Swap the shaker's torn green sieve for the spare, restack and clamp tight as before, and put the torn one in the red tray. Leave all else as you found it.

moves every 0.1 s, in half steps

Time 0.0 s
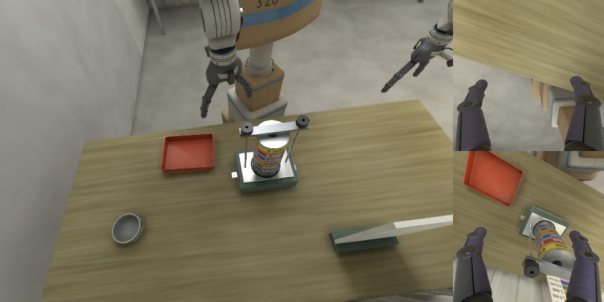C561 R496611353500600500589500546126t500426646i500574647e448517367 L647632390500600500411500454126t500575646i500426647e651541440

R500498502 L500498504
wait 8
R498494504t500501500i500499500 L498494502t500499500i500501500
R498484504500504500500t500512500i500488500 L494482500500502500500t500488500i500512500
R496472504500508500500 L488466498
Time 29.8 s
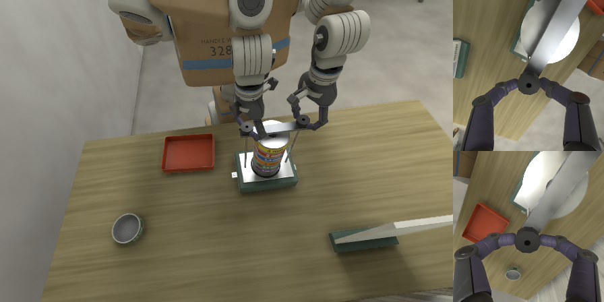C561 R510618333500600500565500424029t500475629i500521630e460540359 L548614338500600500435500576027t500523645i500479646e567532397

R500496504500390500500i500492497 L500498504500390500500
R498496502500386500500t500505498i500491496 L498498504500386500500
R498496502500388498500t500507497i500489495 L500498502500388498500
R498496502500386498500t500508497i500487494 L500498502500386498500
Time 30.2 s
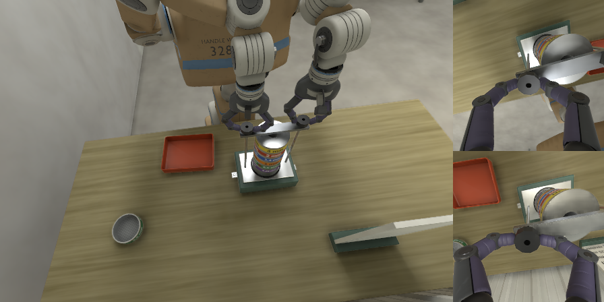C561 R510618333500600500599501487029t500475629i500521630e461536362 L548614338500600500401500513027t500522645i500479646e569535394

R498496502500386500500t500509496i500486493e504484522 L498498502500386500500
R498496502498388500500t500509496i500484492 L500498502500388500500
R498496500500388500500e504494510 L500498502500388500500
R498496500500390500500t500512495i500481491 L498498502500390498500e496512492
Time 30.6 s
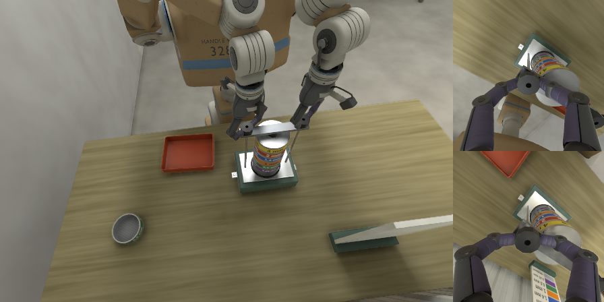C561 R510618334500600500575500567028t500476629i500521630e461533366 L548614338500600500425500433027t500522645i500479646e570539391

R500496500500388498500e502502500 L500498502500388500500e496504498
R500496500500388498500e500506494 L500498504500386500500e496502498
R500496500500386500500e502504496 L500498502500386500500e496504496
R500496500498388500500e504502500 L500498502500390500500e496502498
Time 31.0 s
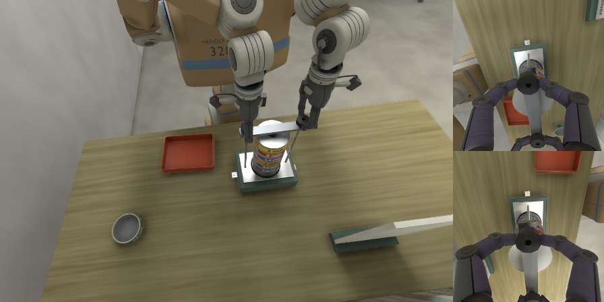C561 R510618334500600500488500599028t500477629i500521631e461533366 L548614338500600500512500401027t500522645i500478646e570540390

R500496500500390500500e504502500 L500498504500390500500e496502498
R500496500500388500500e504502498 L500498504500386500500e496504496
R500496500500388500500t500510496i500481491e504504498 L500498502500388500500e496504498
R500496500500388500500e502504498 L500498502500388500500e496504498
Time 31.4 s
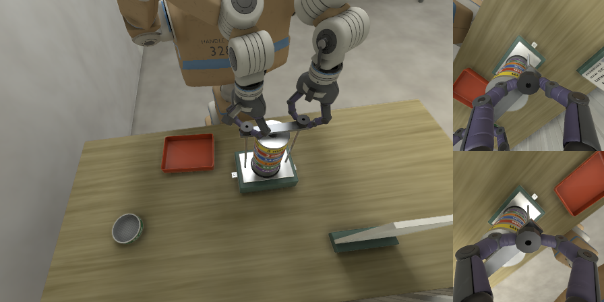C561 R510618334500600501418499557028t500477629i500522631e461533367 L548614338500600500582500442027t500522645i500478646e570540391

R502496500500388498500e502502498 L500498504500386500500e496502498
R502498502500388498500e502502498 L500498504500388500500e496502498
R500496502498388500500e504504498 L500498502500388500500e496504498
R502496502498386500500t500509496i500482492 L500498502500386500500e496504498
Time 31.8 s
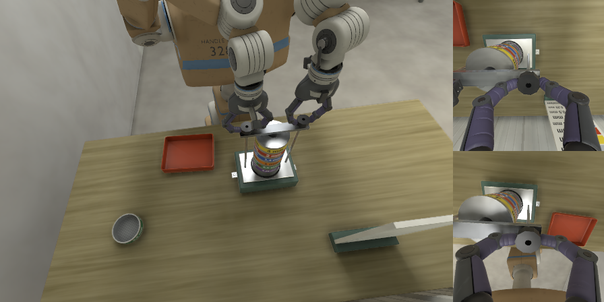C561 R509618333500600500403500476028t500477630i500521631e461533367 L548614338500600500597500524027t500522645i500478646e570539391

R502498502500388500500e504502500 L500498504500388500500e498504498
R502496502500388500500e504506496 L500498504500388500500e498504496
R502496502500386500500e504504496 L500498502500386500500e498504498
R502498502500396500500t500507497i500487494 L500498502500396500500t500486495i500521492e496502498
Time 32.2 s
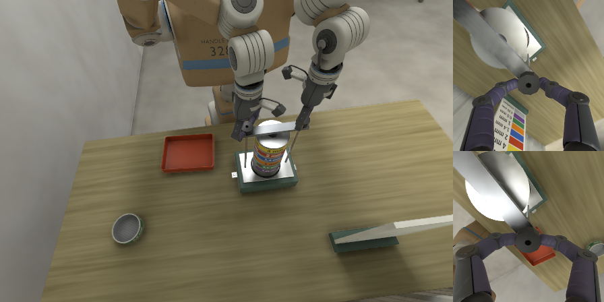C561 R510618333500600500445500417028t500477630i500521631e461532367 L548614338500600500555500584027t500522645i500478646e570540390

R500496502500436500500t500502499i500495498 L500496504500436500500t500495499i500507498
R500496502500476500500t500499500i500501500 Lt500501500i500499500
Rt500497500i500503500 L500496504500496500500t500503500i500497500
R500496504500508500500t500496500i500505500 L500496504498506500500t500505500i500495500
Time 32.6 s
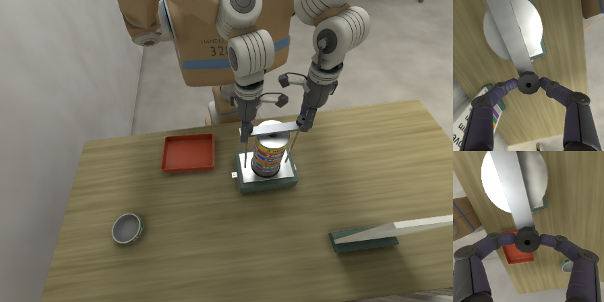C561 R510617333500600500482500402032t500474630i500523631e461532368 L548613338500600500519500598032t500525646i500476646e569539390

R500496504500548500500t500494500i500508499 L500498502498548500500
R500498504500590500500i500506500 L500498502500590500500
R500498502500608500500t500498500 L498498504500608500500i500498500
R500498502500614500500t500501500i500501500 L498498504500614500500t500501500i500498500
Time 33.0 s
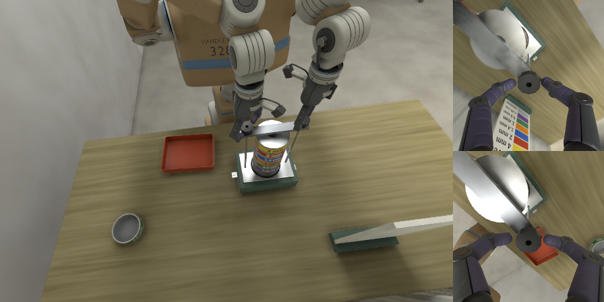C561 R510617333500600500441500419043t500469630i500529631e461534365 L548613338500600500560500580039t500528646i500473646e569537392

R498498504500614500500 L500498504500612500500t500501500
R498498504500612500500 L500498504500612500500t500501500
R498498502500612500500 L500498504500614500500
R500498502500614500500 L500498504500614500500e496502500
